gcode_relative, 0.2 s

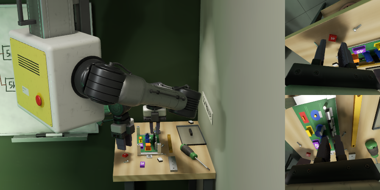R 488 103 72, 0 0 -100, 81 -59 0, 15. L 325 99 52, 3 -7 -100, 94 34 0, 31. Base. Camera -624 -1296 884, 56 75 -34, 80 -61 -2

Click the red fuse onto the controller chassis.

G4 P0
